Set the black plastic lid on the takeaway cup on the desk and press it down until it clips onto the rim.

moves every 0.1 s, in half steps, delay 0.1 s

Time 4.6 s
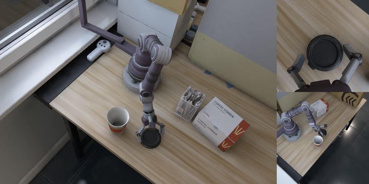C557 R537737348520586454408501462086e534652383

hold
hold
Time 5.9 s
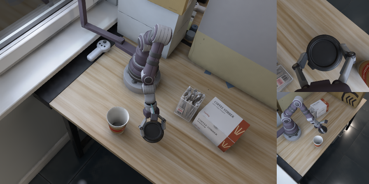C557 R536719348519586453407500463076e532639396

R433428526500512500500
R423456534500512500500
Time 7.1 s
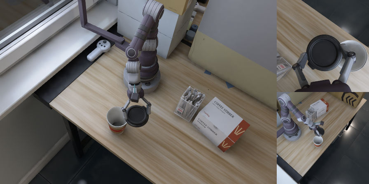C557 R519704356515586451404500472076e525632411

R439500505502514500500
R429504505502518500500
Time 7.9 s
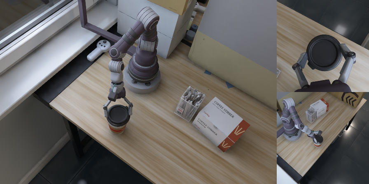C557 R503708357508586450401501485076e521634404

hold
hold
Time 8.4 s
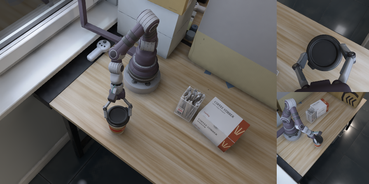C557 R502709357508586450401501485076e521635402

R500510500
R500510500
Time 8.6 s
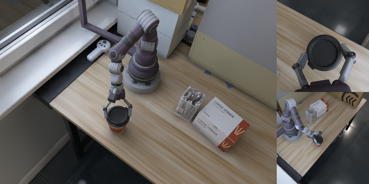C557 R502710357508586450401501485076e521635402

hold
R500508500
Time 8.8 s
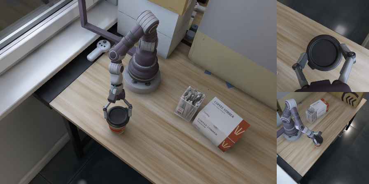C557 R502710357508586450401501485076e521635402

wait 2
R500504500
R500502500502500500516
hold
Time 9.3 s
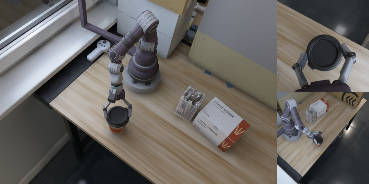C557 R502710357508586450401501485076e521635402

hold
hold
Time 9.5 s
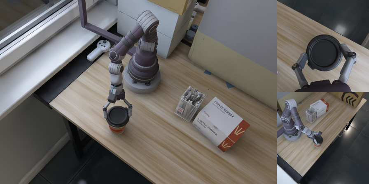C557 R502710357508586450401501485079e521635401

R500498500
hold
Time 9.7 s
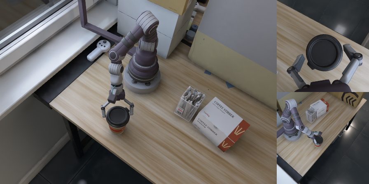C557 R502710357508587451401501485092e521635401

R500496500
R500486500
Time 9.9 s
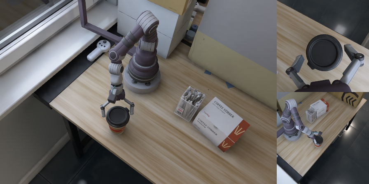C557 R502710357508587451401501485092e521635402

R501472502
R499452510
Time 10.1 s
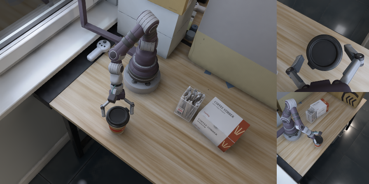C557 R502710357508587451401501485092e521635402

R497436518
R495428528
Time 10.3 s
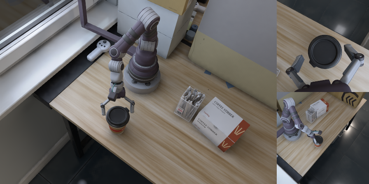C557 R502706358508587451401501485092e522634405

R494428533
R494442532
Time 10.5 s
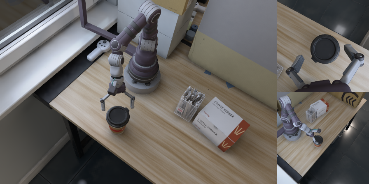C557 R502700360508587451401500485092e523632412

R496458526
R498478516500500500500
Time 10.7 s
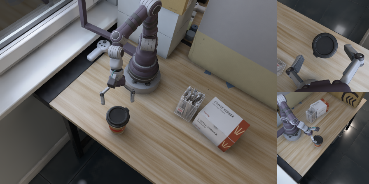C557 R501694363508586450401500485092e523631418

hold
hold
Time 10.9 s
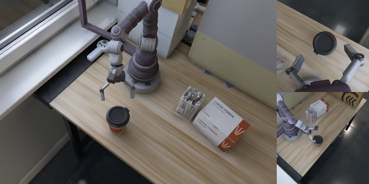C557 R501692364508586450401500485092e523630421

R500500500
hold
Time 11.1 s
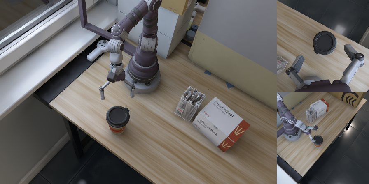C557 R501692365508586450401500485092e523630422

hold
hold
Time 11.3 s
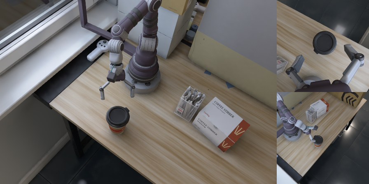C557 R501692365508586450401500485092e523630422

hold
hold
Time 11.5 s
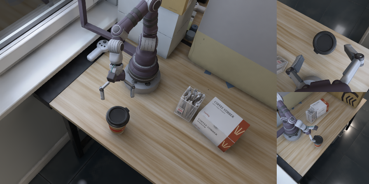C557 R501692365508586450401500485092e523630422

hold
hold
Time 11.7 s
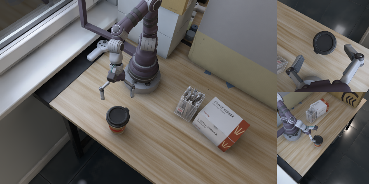C557 R501692365508586450401500485092e523630422

done
